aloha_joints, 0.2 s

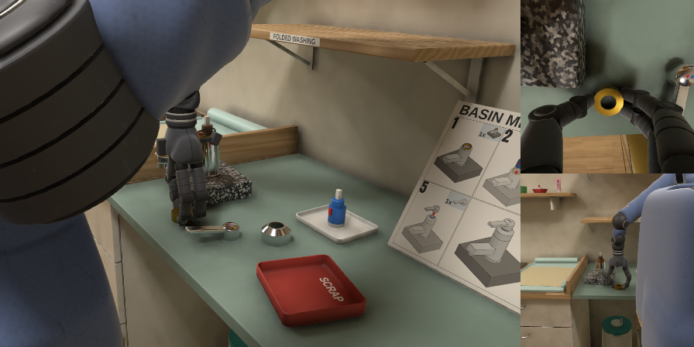R joints 120 -6 -116 118 -52 14 -43, 496 199 22, 0 -1 -100, -27 -96 1, 40, tips 0 -31 176, 15 30 178, -15 31 178. Torso joints 641. Camera -49 -581 439, 66 67 -34, 72 -69 3
[2.089, -0.100, -2.024, 2.058, -0.906, 0.241, -0.751, 0.26, 0.000, -0.031, 0.176, 0.015, 0.030, 0.178, -0.015, 0.031, 0.178, 0.641]

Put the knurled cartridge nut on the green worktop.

[2.087, -0.097, -2.025, 2.059, -0.903, 0.240, -0.754, 0.16, 0.000, -0.009, 0.168, 0.015, 0.012, 0.172, -0.015, 0.012, 0.172, 0.641]
